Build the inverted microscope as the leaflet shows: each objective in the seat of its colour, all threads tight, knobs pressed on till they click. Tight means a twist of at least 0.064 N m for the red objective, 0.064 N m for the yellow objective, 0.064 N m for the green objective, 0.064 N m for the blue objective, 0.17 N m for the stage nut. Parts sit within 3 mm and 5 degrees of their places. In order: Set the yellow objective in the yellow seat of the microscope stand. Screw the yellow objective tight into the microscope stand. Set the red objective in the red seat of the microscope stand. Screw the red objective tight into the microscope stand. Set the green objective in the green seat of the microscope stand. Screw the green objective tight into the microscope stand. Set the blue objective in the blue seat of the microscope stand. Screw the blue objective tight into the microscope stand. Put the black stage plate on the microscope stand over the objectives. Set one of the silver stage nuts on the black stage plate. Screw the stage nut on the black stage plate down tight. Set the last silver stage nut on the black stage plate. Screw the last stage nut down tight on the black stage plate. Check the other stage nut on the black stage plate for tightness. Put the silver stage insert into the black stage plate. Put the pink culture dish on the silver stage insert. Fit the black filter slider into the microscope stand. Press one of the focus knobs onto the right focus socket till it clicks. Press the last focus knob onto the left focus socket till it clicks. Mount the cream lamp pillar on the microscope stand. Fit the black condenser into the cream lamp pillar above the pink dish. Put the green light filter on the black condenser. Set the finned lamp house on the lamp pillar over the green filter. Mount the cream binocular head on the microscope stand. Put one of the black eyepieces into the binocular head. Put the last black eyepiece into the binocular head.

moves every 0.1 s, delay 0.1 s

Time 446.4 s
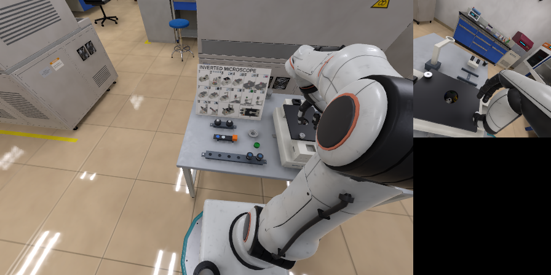C553 R610628357505600500593495463040t521536676i534598678m509597678r486558594l470555585e546533272

R496514490
R499509496
R500506499
R500503499
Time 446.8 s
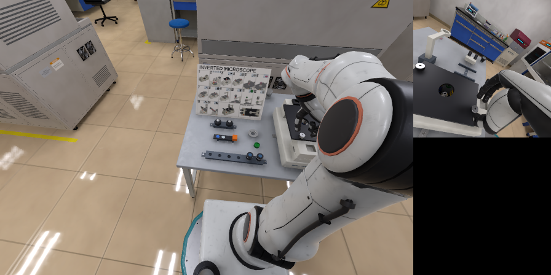C554 R609633354505600499592495462040t521536676i534598678m509597678r486558594l470555585e546533271

hold
hold
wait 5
R501500500
hold
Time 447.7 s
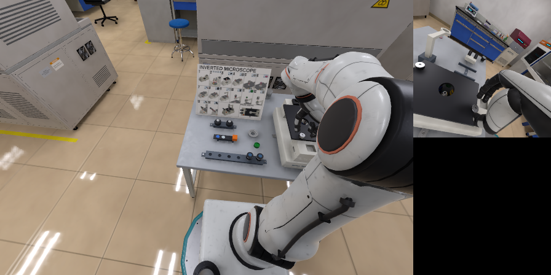C554 R610633354504600499592495462040t521536676i534598678m509597678r486558594l470555585e546533272

hold
hold
R501506500
R502513500
R501515499
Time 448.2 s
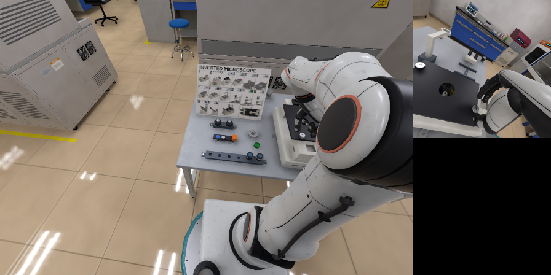C554 R610635355504600499592495462040t521536676i534598678m509597678r486558594l470555585e546534273

R500512499
R500507499
hold
hold
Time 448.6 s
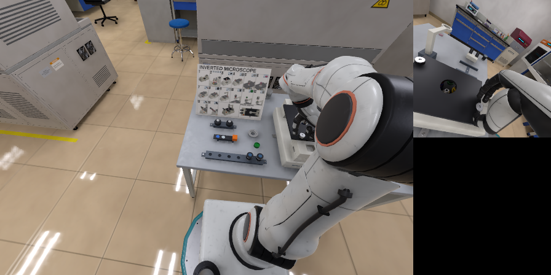C554 R610640354504600498592495462040t521536676i534598678m509597678r486558594l470555585e547534274

Rt500502500i500498500m500497500
Rt500504500i500496500m500495500
Ri500496500m500495500
Rt500503500i500496500m500495500
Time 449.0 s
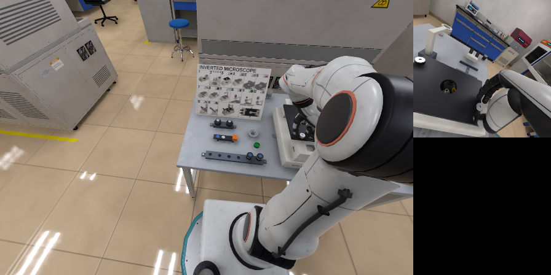C554 R610640354504600499592495462034t521538676i534595678m509594678r486558594l470555585e547534274

Rt500503500i500496500m500495500
Ri500496500m500495500
Rt500503500i500495500m500495500
Rt500503500i500495500m500495500
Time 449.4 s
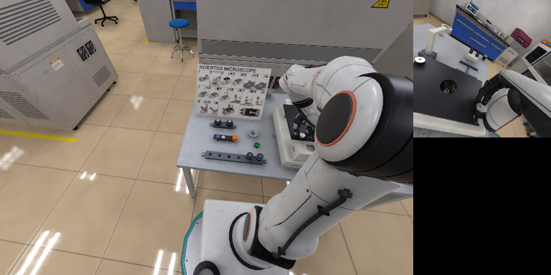C554 R610640354504600499592495462024t521542676i534589678m509587678r486558594l470555585e547534274

Rt500503500i500495500m500495500
Rt500499500i500495500m500495500
Ri500495500m500499500
Ri500495500
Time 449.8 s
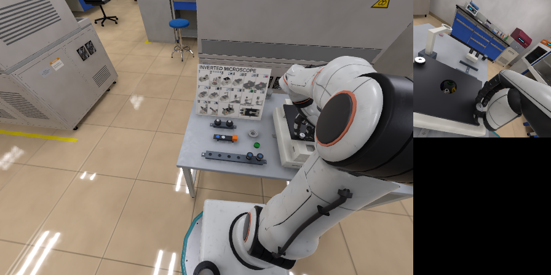C554 R610640354504600499592495462019t521542676i534583678m509582678r486558594l470555585e547534274

Ri500499500m500498499
Rt501513497i498495498m499493497r500500498l500500498
Rt502524494i497490496m499488495r500500496l501500496
Rt502524493i498489496m499488495r500500496l501501496
Rt502523493i498488496m499487495r500500496l501501496
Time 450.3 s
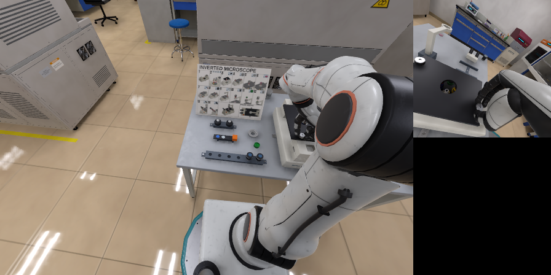C554 R610640354504600499592495462015t522545676i533581678m509581678r486558592l470555583e547534274

R500499499r500500496l501501496
Rr500500496
R500499499500501500500r500501496l500501497
Rt501523493r499501496l500501497
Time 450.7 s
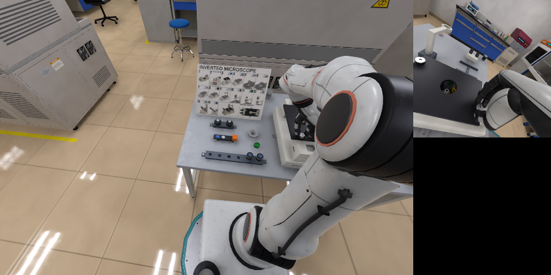C554 R610640354504600499592495462014t522545676i534581678m509580678r486557586l470557578e547534274

hold
Rr499501496l500501497
R500499499500504500500
R500499499500507500500
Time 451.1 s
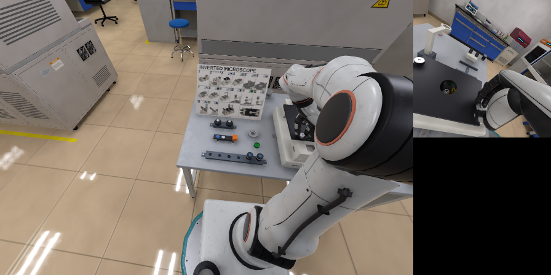C554 R610640354504600498592495460014t521545676i534580678m509580678r486559581l469558574e547534275

R500500499500509500500r500502499l500501499
R500500499500509500500
R499500499500509500500
R499500499500510500500
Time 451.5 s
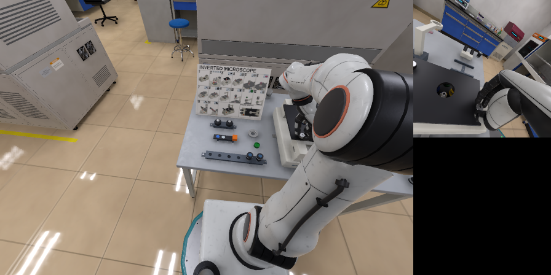C554 R610640354504600498586495449014t520545676i534580678m509581678r486560580l469559572e548535279

R500500499500510500500
R500500499500509500500t505526491i497488495m499485492r500501499
R499500499500509501500t507530490i497487495m499483492
R499500499500509501500t508533488i497486494m499482490
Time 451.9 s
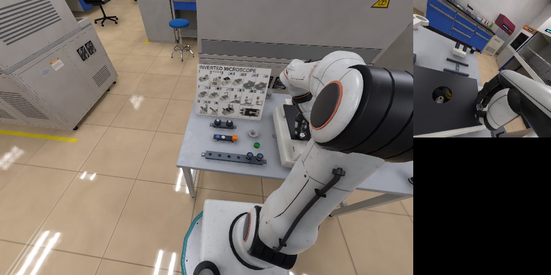C554 R610640354504600498578495437013t518545676i534579678m508581678r486561579l469559572e550537283

R499500499500510500500
R499499499500509500500
R500499499500507500500m499482491
R500499500500505500500
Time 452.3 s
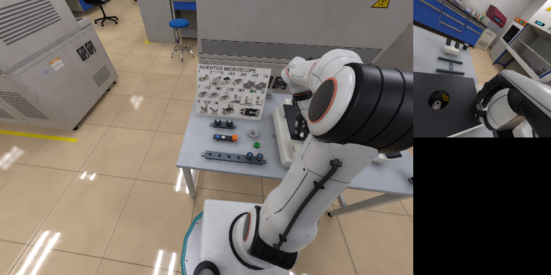C554 R610640354504600497569495428012t518546676i534580678m508580677r486561579l469559572e551538287

R501499500500503500500t508528490m500485492
R501499499500503500500t509531489i496484494m500483492
R501499500500503500500
R501499500500504500500
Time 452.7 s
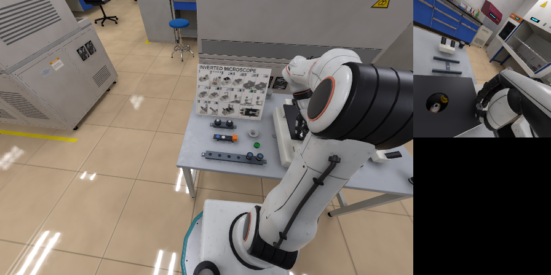C554 R610640354504600497565495424012t518546676i534580678m510580678r486561579l469559572e552539288

R501499500500506500500t510532488
R501500500500508500500
R501500500500509500500
R501500500500509500500
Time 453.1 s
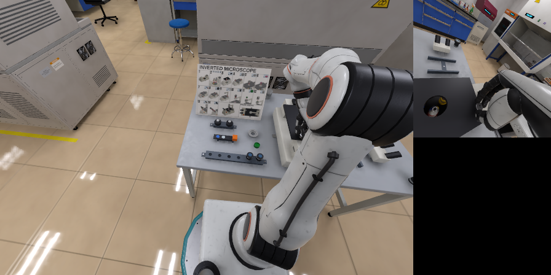C554 R610640354503600496557495418013t518546676i534580678m510580678r486561579l469559572e553540291

R501500500500507500500
R501500500501505500500
R501500500501504500500t512532488i496484493m498482491
R501499500500503500500
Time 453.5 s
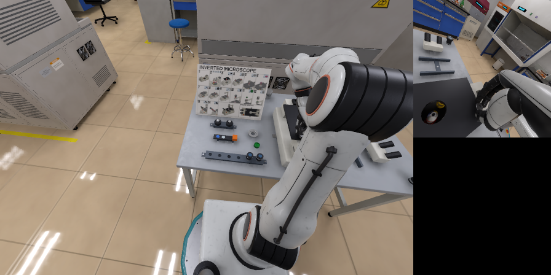C554 R610640354503600496550495413012t518546676i534580678m510580678r486561579l469559572e554541293

R501499500500503500500
R501500500500503500500
R502500500500504500500
R502499500500504500500t513532488
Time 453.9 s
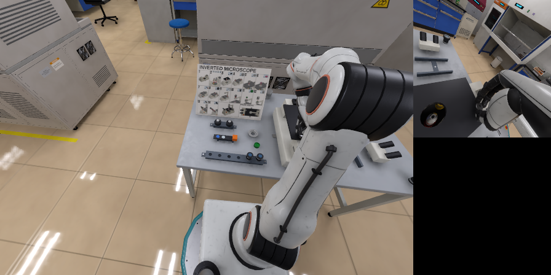C554 R610640354503600496546495411012t518546676i535580677m510580678r486561579l469559572e555542294

R501499500501503500500
R501500500501503500500
R502500500500504500500
R502499500500504500500t514532488
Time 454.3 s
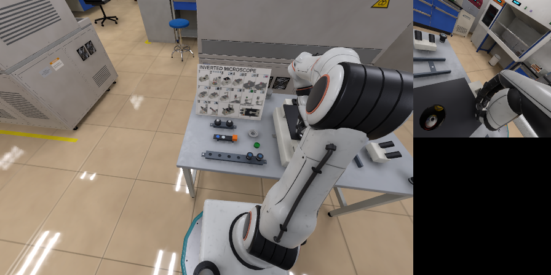C554 R610640354502600496542495409012t518546676i535580677m510580678r486561579l469559572e556542295

R502499500500503500500
R502500500500503500500
R502500500500504500500
R501499500500504499500t515533488
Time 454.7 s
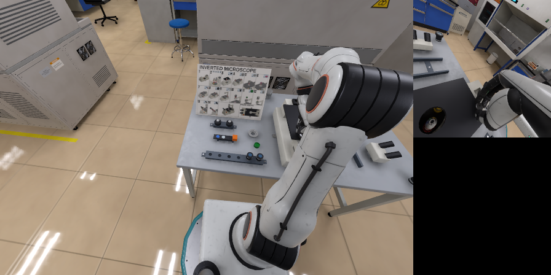C554 R610640354502600495538495408013t518546676i535580677m510580678r486561579l469559572e557543296

R502500500501504499500
R500500499500500500500
hold
hold
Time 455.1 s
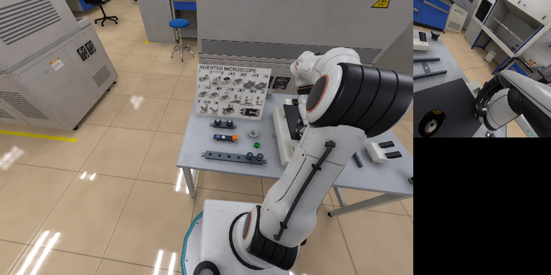C554 R610640354502600495536495407013t520546676i535581678m510579678r486561579l469559572e556543296

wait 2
Rt511525492i496487495m498487493
Rt504509498i499495499m499495498
Rt500499500i500501500m500501500
Rt500499500i500501500
Rt501499500i500502500m501502500
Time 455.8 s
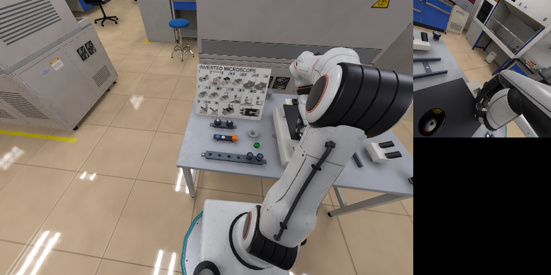C554 R610640354502600495536495407017t519544676i535582678m509581678r486561579l469559572e556543296

Rt501498500i500502500m501502500
Rt501495500i500507500m500507500r500499502l500499502
Rt502492500i499510500m500514500
Rt501495500m499513500r500497508l501497507
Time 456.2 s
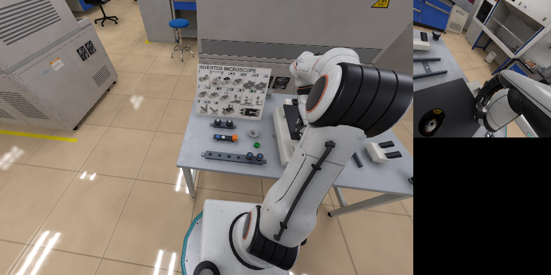C554 R610640354502600495536495407029t520539676i535589678m510589678r486560581l468559574e557543296

R500499499t501499500m499505500r500498506l501499504
Rl501498507
Rr500500503l501499506
Rt500502500m500499500
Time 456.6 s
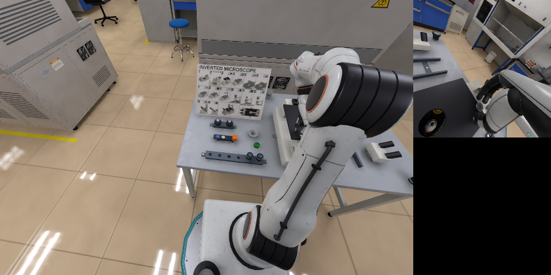C554 R610640354502600495536495407035t521537676i534593678m509594678r486558587l469556580e557543296

Rr500500503
Rr500500503l500500501
R500498499r500500503
R499490500r500500503
R498482501r500499502
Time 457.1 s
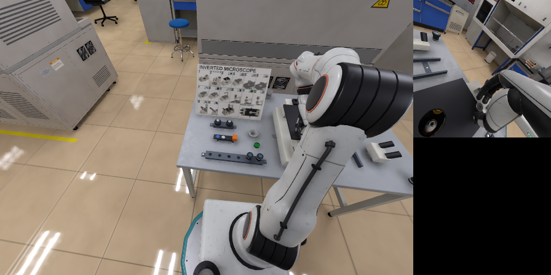C554 R610639354502600495536495407033t521539676i534594678m509594678r486558592l469556584e556543296

R494478504
R488479509500499500500t500497500i500504500m500504500
R475482518500497500500t500491500i500509500m500509500
R464486526501495501500t500486500i500514500m500514500
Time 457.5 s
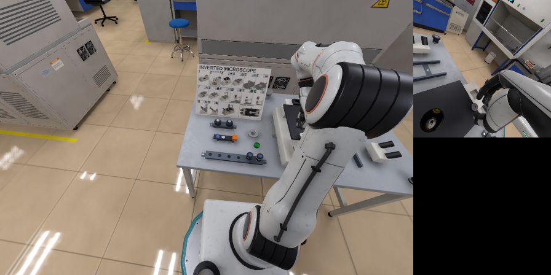C554 R606630357502600496537495407037t521537676i534596678m509596678r486557594l469556584e554542296

R458491531501493501500t500483500i500516500m500516500
R458498531501491501500i500512500m500512500
R461514528501491501500m500506500
R464530525502491501500
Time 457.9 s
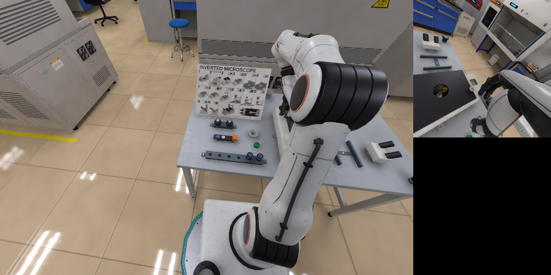C554 R589628371502600496547496412073t521520676i534614678m509614678r486557594l469556584e549545302

R468544522502492501500
R471552520502492501500
R474557518502493501500
R476555516502495501500
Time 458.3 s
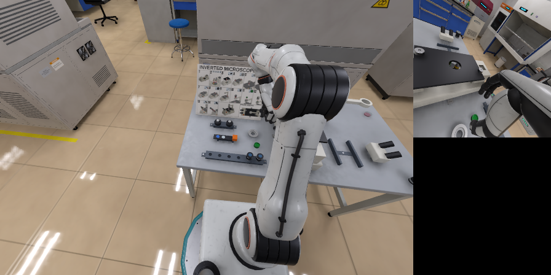C554 R575648380502600497557497418074t521519676i534615678m509615678r486557594l469556584e544551311

R482546512502497501500
R487535508502498502500
R493524504
R497515501501499501500
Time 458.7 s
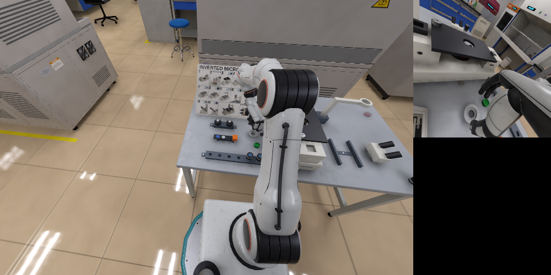C554 R568666385501600498561498421074t521519676i534615678m509615678r486557594l469556584e542557318

R500508499
R500503499
hold
hold
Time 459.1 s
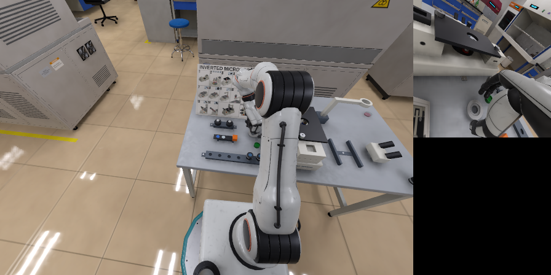C554 R568669386501600499561499421074t521519676i534615678m509615678r486557594l469556584e542557319

hold
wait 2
R501506499
R501512499500501499500
R500514498
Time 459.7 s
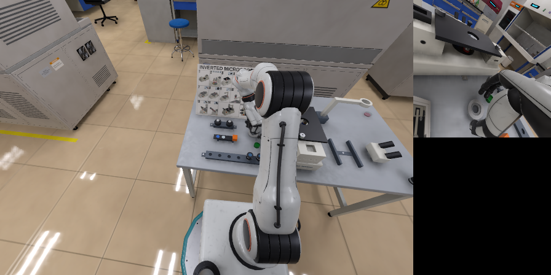C554 R568671386501600499561499421074t521519676i534615678m509615678r486557594l469556584e542558319

R500511499
R501506499
hold
R500499499
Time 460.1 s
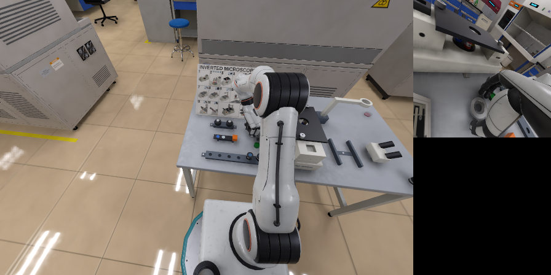C554 R568675385502600499560498420074t521519676i534615678m509615678r486557594l469556584e542560321

Rt500505500i500497500m500497500
Rt500507500i500495500m500495500
Ri500495500m500495500
Rt500504500i500495500m500495500
Rt500503500i500495500m500495500
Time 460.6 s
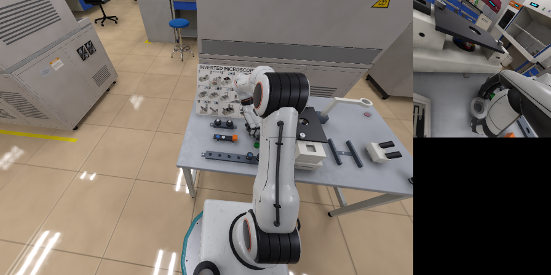C554 R568675385502600499561498420063t521525676i534610678m509609678r486557594l469556584e542560321

Rt500503500i500495500m500495500
Rt500503500i500494500m500495500
Rt500503500i500494500m500495500
Rt500499500i500499500m500495500
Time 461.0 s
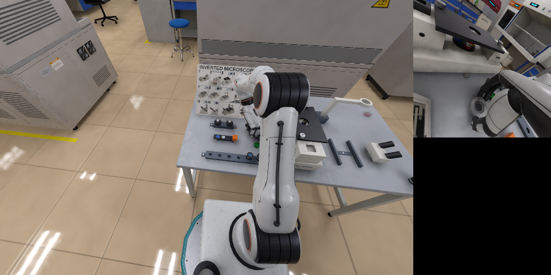C554 R568675385502600499561498420054t521528676i534603678m509603678r486557594l469556584e542560321

Rt500501500i499499500m500500499
Rt501506499i499497499m500499499r500500498l501500499
Rt501511499i499495499m500498499r500500496l501501496
Rr500500496
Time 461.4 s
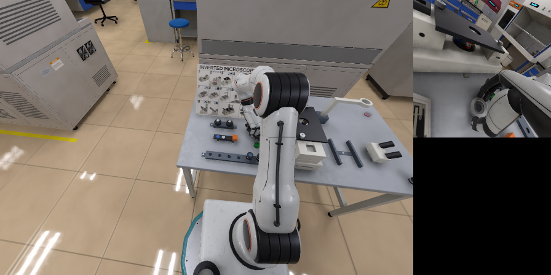C554 R568675385502600499561498420052t521528676i534602678m509602677r486557592l470556583e542560321

Rt500510499i500494499m500496499r500500496l501501496
Rm500495499r500500496l501501497
Rr500500496l501501497
Ri499494499r499501496l500501497
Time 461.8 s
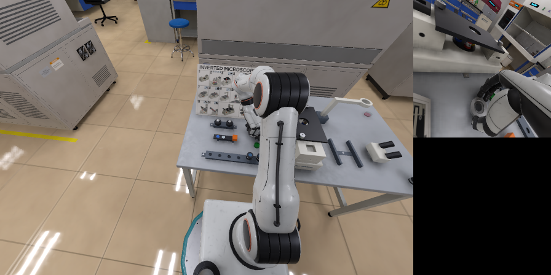C554 R568675385502600499561498420052t521529677i534602678m509602677r486557587l470557578e542560321

R500498499m500496499r499501496l500501497
R501491499
R502481499r500501497l500501497
R507465499500498500500
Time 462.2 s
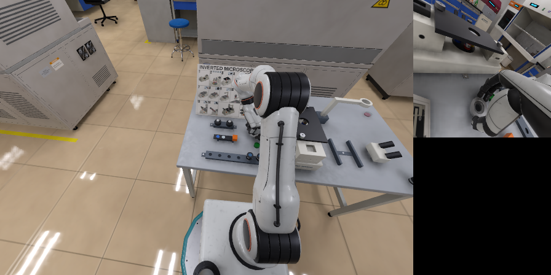C554 R568673385502600499561498420052t521529677i534602678m509601677r486558583l469559575e542559320

R512453498500496500500r500502498l500501498
R519444497500494500500
R524442497500492500500t501510498r499502498
R529443496499490500500
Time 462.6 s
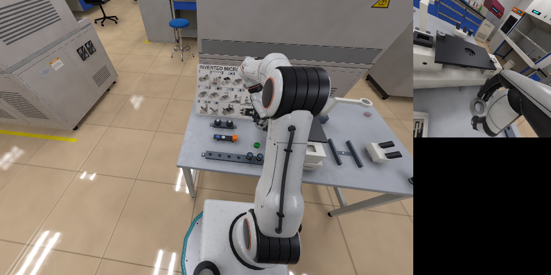C554 R576649385501600500568499426052t521529677i534602678m509601677r486560580l469560572e544550309

R533446496499488500500
R537453495500487499500
R542463494500487499500
R547479494499486499500
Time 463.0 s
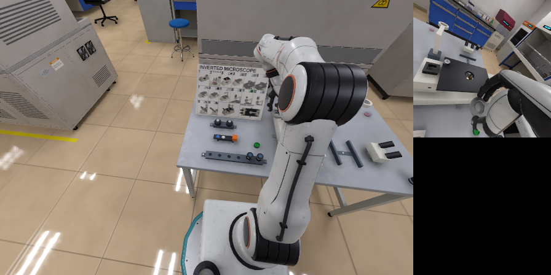C554 R592629383500600500580499440051t521529676i534602678m509601677r485560580l469560572e547543299

R551494494500485499500
R554506493500486499500
R555512492501488499500
R545515494501492498500
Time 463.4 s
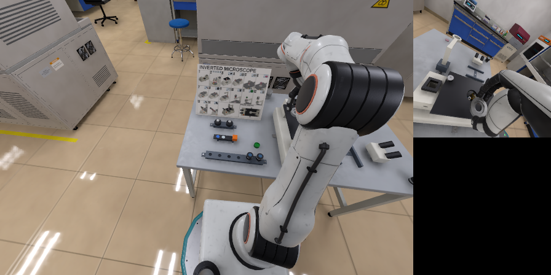C554 R614630381500600499591500458051t521529676i534602678m509601677r485560580l469560572e553542295

R531514495501496498500
R516512498
R506510499
R501507499
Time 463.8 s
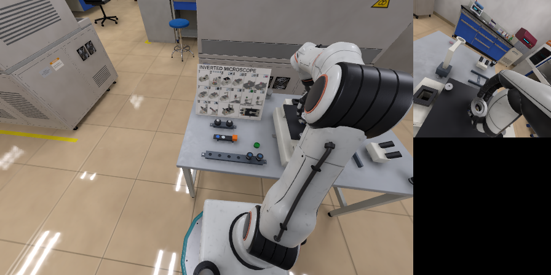C554 R623636380501600499592499462051t521529676i534602678m509601677r485560580l469560572e555543296

R499504499
R499501499
hold
hold
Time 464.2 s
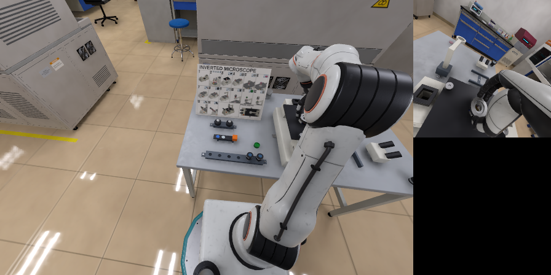C554 R623637380502600500592498462051t521529676i534602678m509601677r485560580l469560572e556543296

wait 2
R500500499
R500502499
R499503499
R499503499
R499503499
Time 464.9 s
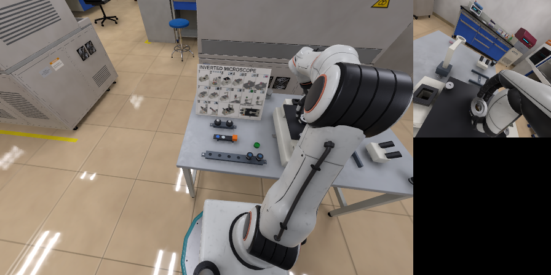C554 R623638380502600500592498462051t521529676i534602678m509601677r485560580l469560572e556543296

R499503499
R499503499
R500503499
R500503499
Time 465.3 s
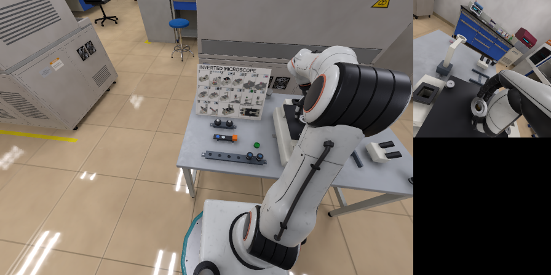C554 R623640380502600500592498462051t521529676i534602678m509601677r485560580l469560572e556543297

R499504499
R500499499
hold
R500499499
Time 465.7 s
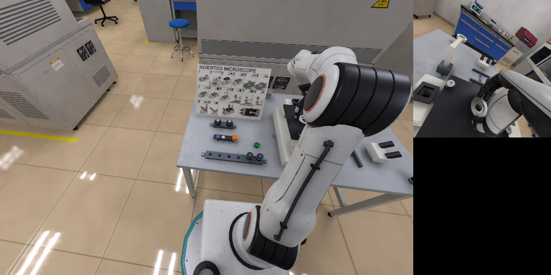C554 R623640380501600500592499462051t521529676i534602678m509602678r485560580l469560572e556543297

hold
hold
hold
R500499499499500500500t501505500i499497500m500498500
Rt500501500i500499500m500499500
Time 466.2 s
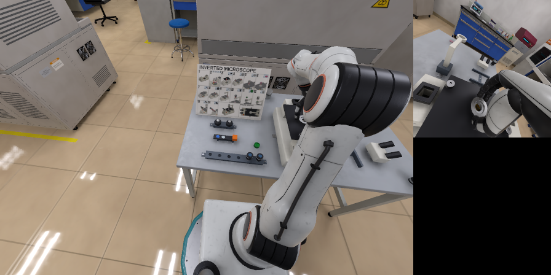C554 R623640380501600499592498462051t521529676i534602678m509602678r485560580l469560572e556543297

Rt500499500i500501500m500501500
Rt500499500i500501500m500502500
Rt500498500i500502500m500502500
Rt500497500i500503500m500503500
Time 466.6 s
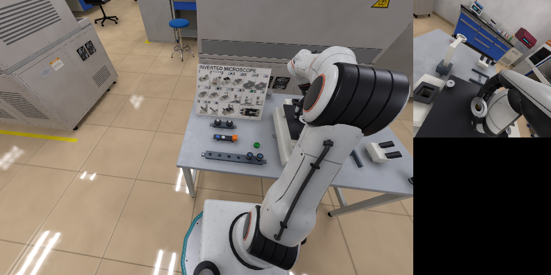C554 R623640380501600499592498462055t521527676i534604678m509603678r485560580l469560572e556543297

Rt500493500i500507500m500506500r500498503l500499502
Rt500493500m500506500r500497509l501497507
Rt500494500r500500507l500498505
Rt500496500r500499504l501498507
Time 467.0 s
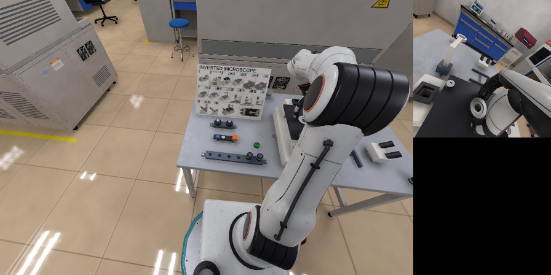C554 R623640380501600499592498462068t521521676i534610678m509610678r486557586l469557577e556543297

Rr500500503l500500504
hold
Rr500500503l501500502
Rt500500501r500500503
